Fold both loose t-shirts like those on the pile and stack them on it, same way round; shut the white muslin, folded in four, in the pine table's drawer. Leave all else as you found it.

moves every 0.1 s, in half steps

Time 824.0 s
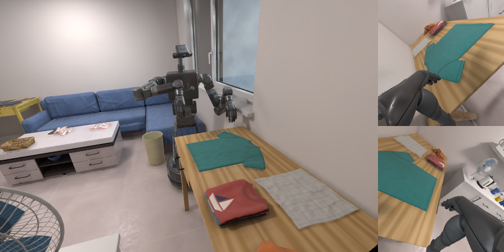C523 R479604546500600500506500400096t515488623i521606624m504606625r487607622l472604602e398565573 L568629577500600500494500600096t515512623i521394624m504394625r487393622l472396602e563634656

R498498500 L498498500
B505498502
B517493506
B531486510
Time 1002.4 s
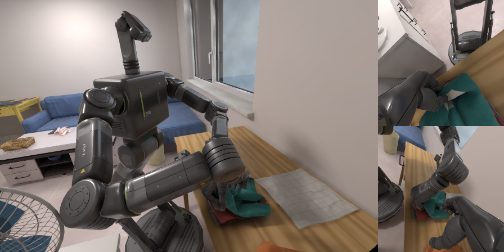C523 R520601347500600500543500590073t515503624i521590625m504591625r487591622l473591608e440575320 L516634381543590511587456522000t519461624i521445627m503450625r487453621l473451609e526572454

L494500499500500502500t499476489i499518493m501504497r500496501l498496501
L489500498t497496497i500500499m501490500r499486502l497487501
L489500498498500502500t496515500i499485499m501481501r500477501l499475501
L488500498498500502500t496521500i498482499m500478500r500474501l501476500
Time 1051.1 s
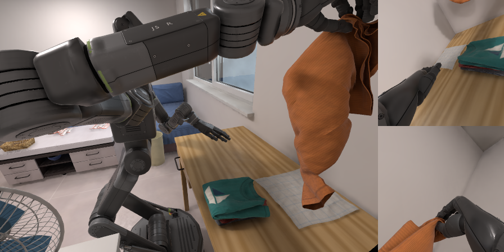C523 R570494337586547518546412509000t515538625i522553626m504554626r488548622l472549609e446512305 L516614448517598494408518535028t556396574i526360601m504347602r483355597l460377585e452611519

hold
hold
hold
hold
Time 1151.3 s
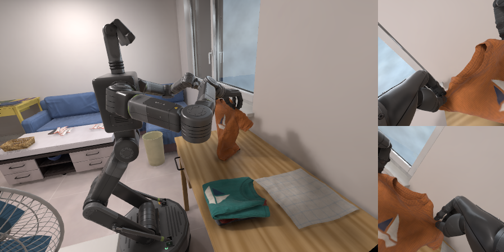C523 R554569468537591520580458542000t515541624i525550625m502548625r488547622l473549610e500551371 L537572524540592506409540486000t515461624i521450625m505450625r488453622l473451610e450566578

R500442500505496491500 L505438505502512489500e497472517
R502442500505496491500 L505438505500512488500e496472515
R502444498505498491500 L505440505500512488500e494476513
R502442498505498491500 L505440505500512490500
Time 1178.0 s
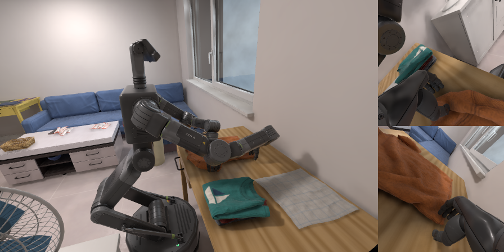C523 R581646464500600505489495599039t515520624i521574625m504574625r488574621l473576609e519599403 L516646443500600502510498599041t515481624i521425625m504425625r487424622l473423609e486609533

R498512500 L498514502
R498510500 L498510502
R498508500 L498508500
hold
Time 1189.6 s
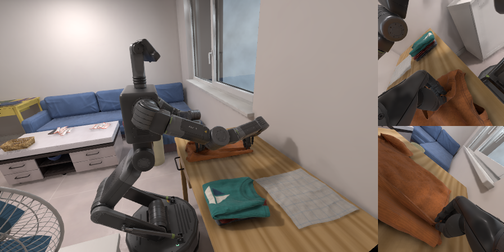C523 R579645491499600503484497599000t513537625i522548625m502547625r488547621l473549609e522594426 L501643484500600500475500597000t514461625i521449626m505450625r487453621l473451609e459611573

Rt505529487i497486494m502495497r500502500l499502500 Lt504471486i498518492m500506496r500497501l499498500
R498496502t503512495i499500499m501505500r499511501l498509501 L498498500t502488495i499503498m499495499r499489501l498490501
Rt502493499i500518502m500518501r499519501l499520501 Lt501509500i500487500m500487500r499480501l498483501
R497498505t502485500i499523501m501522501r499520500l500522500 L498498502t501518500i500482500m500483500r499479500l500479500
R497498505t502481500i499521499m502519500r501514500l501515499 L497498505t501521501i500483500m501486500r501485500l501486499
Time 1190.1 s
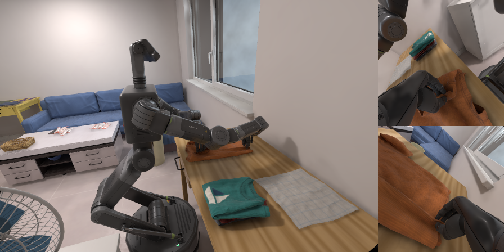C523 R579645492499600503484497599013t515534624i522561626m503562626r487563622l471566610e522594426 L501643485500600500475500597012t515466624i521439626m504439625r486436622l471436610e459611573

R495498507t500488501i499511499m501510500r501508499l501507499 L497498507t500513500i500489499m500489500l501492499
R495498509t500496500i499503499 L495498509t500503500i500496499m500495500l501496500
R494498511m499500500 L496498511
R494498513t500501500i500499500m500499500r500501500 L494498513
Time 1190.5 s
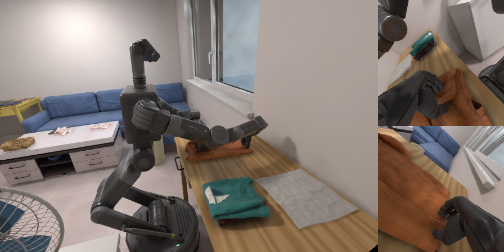C523 R579645494499600503484497599035t515522624i521572625m504572625r487571621l472573609e522594428 L501643487500600500475500597034t515478624i521429625m504429625r487429622l472427609e457611575

R494498515 L494496515
R494498515 L495496517
R494496515 L495498517
R494496515 L495498517
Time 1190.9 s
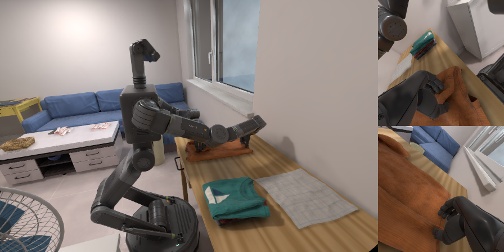C523 R578645497499600503484497599033t515522624i521571625m504571625r487571621l472573609e522593430 L500642490500600500475500597034t515477625i521429625m504429625r487429622l472426610e455609578

R494496515 L495498517
R496498513 L494496515
R496496511 L494496513
R496492511 L496492511
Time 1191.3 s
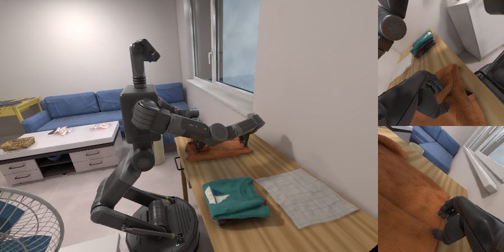C523 R577645500499600503484497599033t515522624i521571625m504571625r487571621l472573609e522593432 L499642493500600500475500597034t515477625i521429625m504429625r487429622l472426610e453608580

R495488509 L496488511
R495482509 L497482509
R495478507 L497478509
R495472505 L495474509
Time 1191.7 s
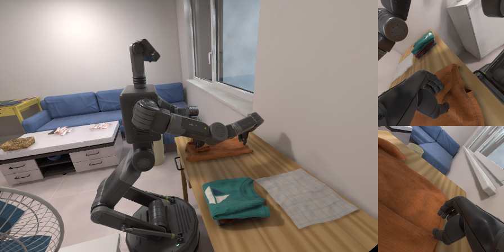C523 R576642503499600503484497599033t515522624i521571625m504571625r487571621l472573609e522592433 L499639496500600500475500597034t515477625i521429625m504429625r487429622l472426610e452606582

R494472501 L496470511
R493468497500502500500e505496483 L496468515500500500500
R493468495502504500500e506500477 L499468516498500500500
R492464491504506499500 L501466520496498499500
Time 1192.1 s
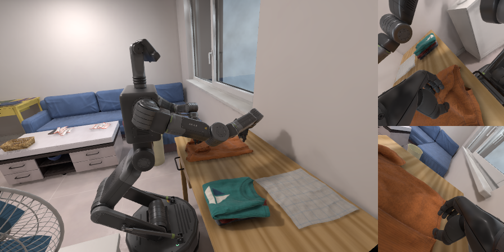C523 R576636503500600503485497599033t515523624i521571625m504571625r487571621l472573609e523592430 L498633499500600499475501597034t515477625i521429625m504429625r487429622l472426610e452603585

R490464485504510501500 L504464524496496499500
R489460482504512501500 L504462528493494497500
R488456478506514501500 L507458531491494497500
R488452474508516501500 L510456535489494498500
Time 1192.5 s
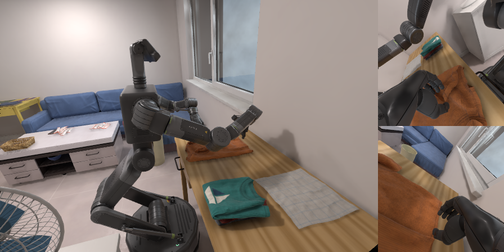C523 R574628500500600507493493600033t515523624i521571625m504571625r487571621l472573609e523594422 L499626505502600494472506596034t515477625i521429625m504429625r487429622l472426610e448598590

R487454472508518501500 L509456533491494497500
R493468481 L507470521
L501488506498498500500
R500496498500500500500 L500498500
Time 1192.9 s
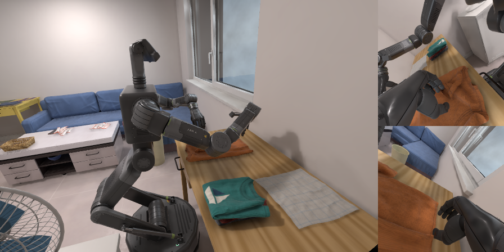C523 R572622496500599510501490599033t515523624i521571625m504571625r487571621l472573609e522596415 L501620509503599490469510595034t515477625i521429625m504429625r487429622l472426610e445595593

hold
R498498498
hold
R493496495t500496500i500504500m500505500r500504500l500504500 L501498504t500503500i500497500m500497500r500497499l500497500
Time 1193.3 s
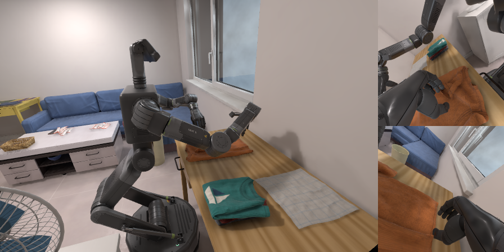C523 R572622496500599510501490599033t515522624i521571625m504571625r487571621l472573609e522596415 L501620509503599490469510594034t515478625i521429625m504429625r487429622l472426610e445595593

R486494490 L506496513500498500500
R477492485m500504500 L512496522500496500500r500497500
R473492484 L514496526500496500500
R469490485 L517496528502496500500
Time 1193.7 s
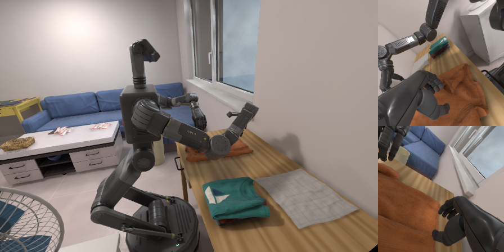C523 R568621494501599510501490599041t515519624i521575625m504575625r487575621l472577609e521598411 L504619514503599490467511594039t515480624i521426625m504426625r487425622l472424610e443593594

R467490485 L519496529502494500500
R461490484 L523496531
R459492484 L523496531500496500500
R457492485500498500500 L525496532500494500500
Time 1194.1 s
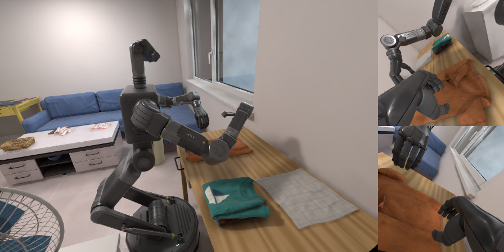C523 R560620491501599510501490599041t515519624i521575625m504575625r487575621l472577609e519601406 L508619521503599490463510593039t515480624i521426625m504426625r487425622l472424610e442592595

R455492485 L528496534
R451492486 L531496531502496500500
R449496486500498502500 L535496529502496500500
R445496487 L539498526502496500500
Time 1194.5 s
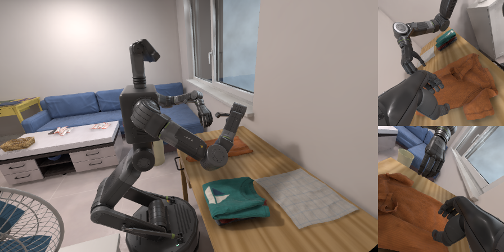C523 R550619488500599510500490599041t515519624i521575625m504575625r487575621l472577609e516604400 L515619528503600491460510591039t515480624i521426625m504426625r487425622l472424610e443591595

R440498491500498500500 L540498524
R433498499498496500500 L542498520502498500500
R426500506 L545498517
R421500513498496500500 L553500514
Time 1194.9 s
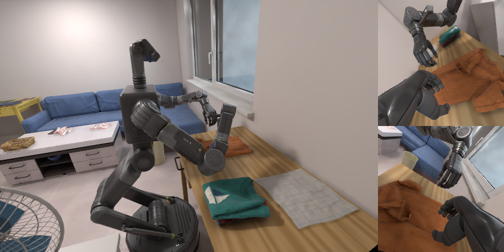C523 R536619489500600509498491600041t515519624i521575625m504575625r487575621l472577609e513607397 L525619532503600492459509591039t515480624i521426625m504426625r487425622l472424610e449591593

R418502519498496500500 L559502513502500500500
R421500525498496500500 L565504512
R420502531498494500500 L571508513502502500500
R428502534498494500500 L573510511502502502500
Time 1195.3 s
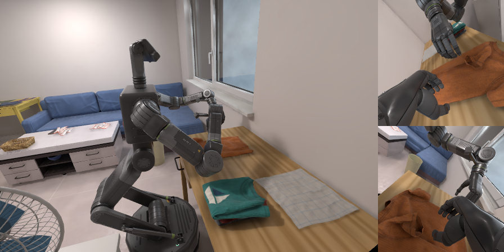C523 R520620494500600508494492600041t515519624i521575625m504575625r487575621l472577609e511610400 L539620535503600492460508591039t515480624i521426625m504426625r487425622l472424610e459592588

R437502536498494500500 L573512511504502501500
R442502540498494500500 L570512509
R445504547496494501500 L564512508e551486467
R450506553496494501500 L556514507502502500500
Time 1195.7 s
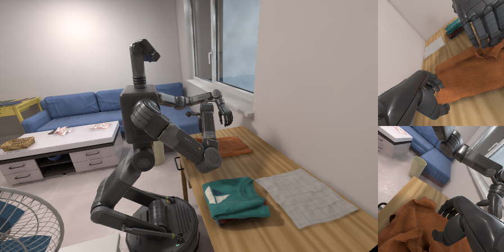C523 R509621503499600505491495599041t515519624i521575625m504575625r487575621l472577609e511612408 L553624537501600494461506592039t515480624i521426625m504426625r487425622l472424610e471591581

R451508559496494499500 L548514507
R453510560498492498500 L539514502502502498500
R457510560498492498500 L528512499502502498500
R465510556498492500500 L520514499
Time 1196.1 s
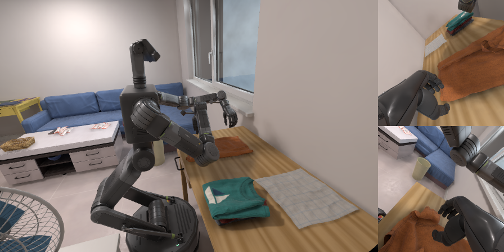C523 R500623516500600502485498599041t515519624i521575625m504575625r487575621l472577609e510613421 L560627538502600495463506593039t515480624i521426625m504426625r487425622l472424610e478589575

R470512551498494500500 L518514499502502500500
R479514544498494500500 L516512499
R484514537498494498500 L514512498500504500500
R487516531500494498500 L512512498
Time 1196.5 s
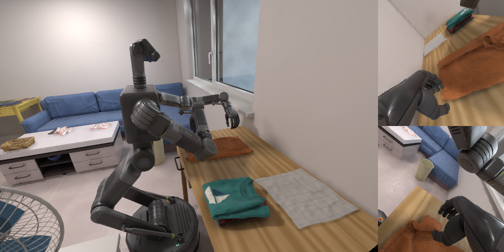C523 R496626525500600500481500598041t515519624i521575625m504575625r487575621l472577609e509612431 L564630538501600495464505593039t515480624i521426625m504426625r487425622l472424610e481589571

R488518528500496500500 L512514498
R488520526500496500500 L510514496502502498500
R492518524500496500500 L508512497
R493518519500496500500 L506510497500502500500
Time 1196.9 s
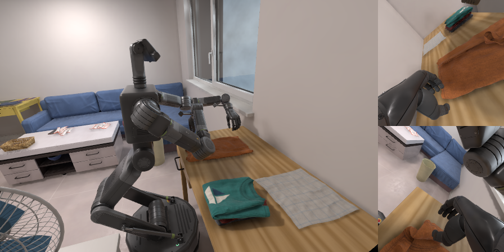C523 R494631530500600500478500598041t515519624i521575625m504575625r487575621l472577609e507612436 L566633538502600495465505594039t515480624i521426625m504426625r487425622l472424610e483589568

R492518515500496500500e501494508 L503510495500502500500
R492518513e509490505 L501510496500502500500
R495516509500498500500e511488502 L500510498500502500500
R497512507500498500500e507492503 L500506498
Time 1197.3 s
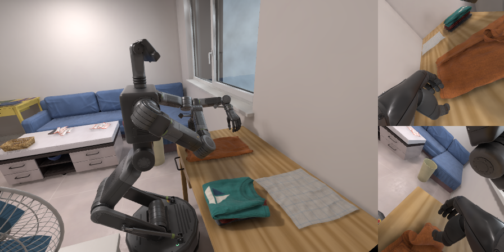C523 R493635533500600499476501597041t515519624i521575625m504575625r487575621l472577609e508611437 L567636538502600495467506594039t515480624i521426625m504426625r487425622l472424610e485589566

R498504502 L499500496
hold
hold
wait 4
R499496496
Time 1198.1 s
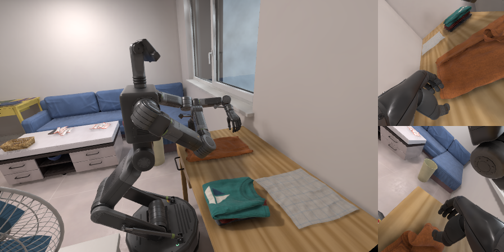C523 R493635534500600500475500597041t515519624i521575625m504575625r487575621l472577609e508610437 L567636538502600495467506594039t515480624i521426625m504426625r487425622l472424610e485589566

hold
hold
R500498498
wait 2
R498502498e506494499 L500502498500502500500
R498506498e510490498 L499508496
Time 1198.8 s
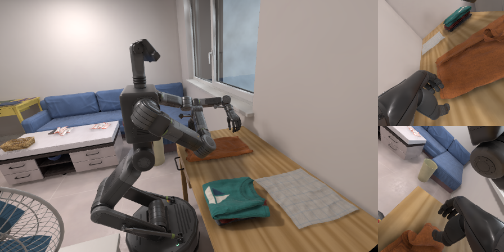C523 R493635533500600500475500597041t515519624i521575625m504575625r487575621l472577609e509610437 L567636538501600494467506594039t515480624i521426625m504426625r487425622l472424610e485589566

R500510498498500498500e510488498 L499512496502504500500
R500512498e508490499 L499514496
R498514500e504496499 L499514496500502500500
R498518498 L499516496500502500500
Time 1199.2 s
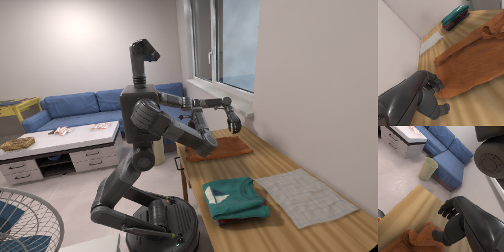C523 R493638534501600498475502597041t515519624i521575625m504575625r487575621l472577609e510608437 L567640538501600495469505595039t515480624i521426625m504426625r487425622l472424610e486590564

R500518498 L499518496500502500500
R500518498 L499516496
R498518498 L497516496
R498520498 L498516498
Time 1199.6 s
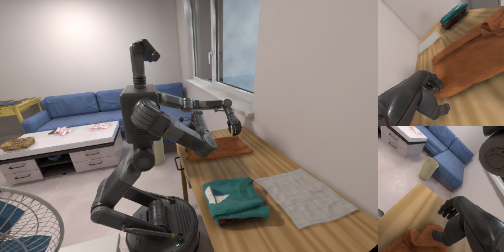C523 R493642534501600498475502597041t515519624i521575625m504575625r487575621l472577609e509610436 L567644537501600495470505595039t515480624i521426625m504426625r487425622l472424610e486591562

R500518498 L498516498
R500518498 L500514498
R500516498500500500500 L500512498
R498516498 L500510498
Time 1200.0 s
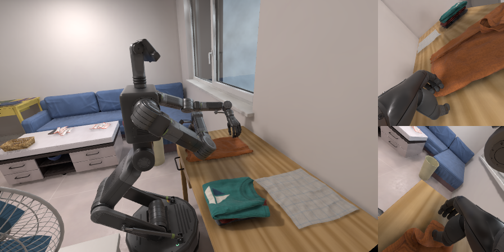C523 R493646534501600498475502597041t515519624i521575625m504575625r487575621l472577609e508611435 L567647537501600495470505595039t515480624i521426625m504426625r487425622l472424610e487592561

R498514498 L498508498
R498510498 L498506498
R500504498
hold
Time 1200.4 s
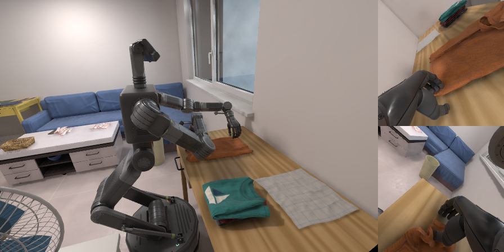C523 R493648534501600498475502597042t515518624i521575625m504575625r487575621l472577609e507612435 L567648537501600495470505595039t515480624i521426625m504426625r487425622l472424610e487592560

hold
hold
R499504494t500506500i500496500m500495500r500495500l500495500 L499504496t500494500i500504500m500504500r500506500l500504500
R501504492 L499504494
R501506492i500496500m500495500r500495500l500495500 L501506492i500504500m500504500r500506500
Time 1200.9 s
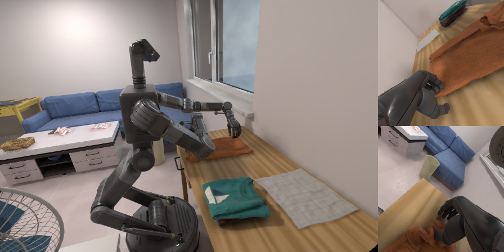C523 R493648533501600498475502597035t515521624i521572625m504571626r487571621l472573609e508612435 L567648537501600495470505595035t515479625i521429625m504430625r487430622l472427610e487592560

R501506492t500505500i500496500m500494500r500495500l500495500 L500506490t500494499i500504500m500504500r500506500l500504500
R501506492i500496500m500495500r500495500l500495500 L500506488t500493499i500504500m500504500r500506500l500504500
R502506489t500504500i500496500m500494500r500495500l501495500 L500506488i500504500m500504500r500506500l500505500
R502506489t500504500i500496500m500494500r500495500l501494500 L500506488i500504500m500504500r500506500l500505500
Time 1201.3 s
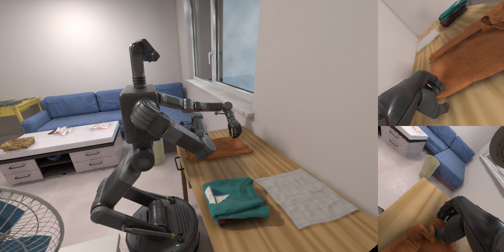C523 R494648532501600498475502597025t515525624i521567625m504565626r487565621l472567609e508612434 L568649536501600496470505595028t515477624i521434625m504434625r487437622l472432610e488592559

R502506489t500504500i500496500m500494500r500495500l500495500 L500506490t500495500i500504500m500504500r500506500l500506500
Rt500503500i500496500m500494499r500495500l500495500 L500506490t500495500i500504500m500504500r500506500l500506500
R501506492t500503500i500496500m500494499r500495500l500495500 L500506490t500494500i500504500m500504500r500506500l501506500
R500506490t500503500i500496500m500495500r500495500l500495500 L500508490t500493500i500504501m500504501r500506500l501506500
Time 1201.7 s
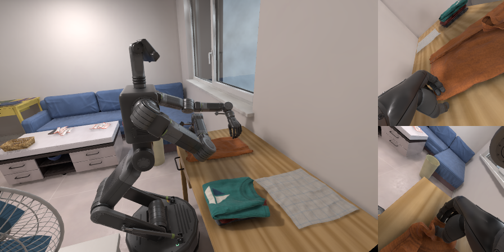C523 R494649531501600498475502597015t515530624i521562625m504557625r487559621l472560609e508612433 L568648535501600495470505595022t515476625i521439625m504439625r487444622l472439610e488592559

R502508489t500503500i500496500m500496500r500495500l500495500 L500508490t500492499i500504500m500504500r500506499l500506500
R502508489t500503500i500495500m500496500r500495500l500495500 L500508488t500491499i500505500m500504500r500506499l500506500
R502506489t500502501i500495500m500495500r500495500l500494500 L500508488t500491499i500506500m500505500r500506500l500506500
Rt500502501i500495500m500495500r500495500l500494500 Lm500504500l500506500
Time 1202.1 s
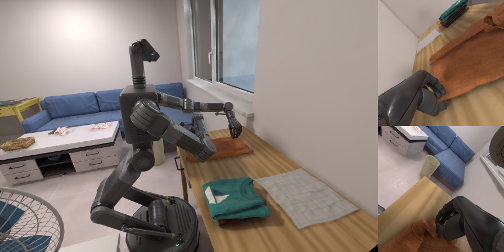C523 R494649529501600498475502597005t515535624i521557625m504553626r487553622l472554609e508612431 L569648533501600495470505595011t514471625i521445626m504445625r487451622l472446610e488592558

Rt500502501i500495500m500495500r500495500l500494500 Lt501492500i500505500m500504501l500506499
Rt500503501i500495500m500494500r500495500 Lt501493499i500506499m500505500
Rt500504501i500494500r500496500 Lt500492500i500506499m500505500
Rt500505500i500494499m500497499 Lt500491500i500506499m500505500
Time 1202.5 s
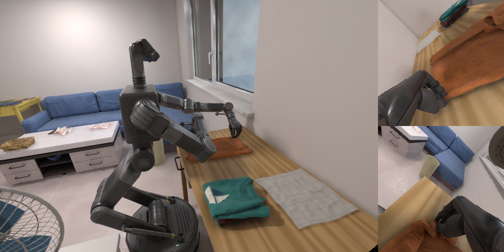C523 R494648529501600498475502597000t515537625i521553626m504549627r487548622l472549609e508612431 L569648533502600495470505595002t515467625i521450625m504450625r487453622l472451609e489592558

Rt500502500 Lt500491499m500504500
Rt501515495i499491497m501494497 L498510498500502500500t501489499
Rt503526489i498486494m501491495 Lt501488498
Rt504534484i498482492m502489494
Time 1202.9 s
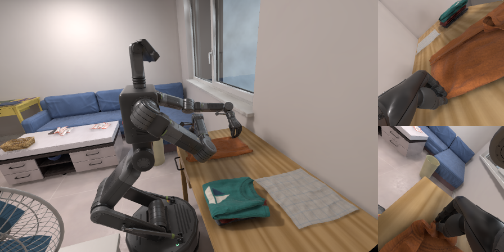C523 R494648529501600498475502597000t515537625i520551626m503549627r487547622l472549609e508612431 L569648533502600495471505595000t515464626i521450625m504452626r487453622l472451609e489591558

Lt501482494i499506498m500504498
Ri499482492 Lt503471488i498513495m501507496
Lt504462482i498518492m501509495
hold
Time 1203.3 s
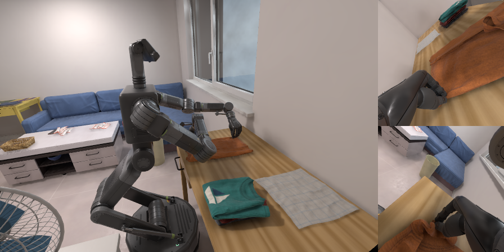C523 R495648529501600498475502597000t517538625i523550626m509551627r487547622l472549609e508612431 L569648533502600495471505596000t514462626i520450626m505453625r487453622l472451609e489592557

Rt502533484
Li499519491
L498508498
R498506498
R496502499 L497506496
R494496501 L497502496
R492492503502500502500 L498500498502500502500
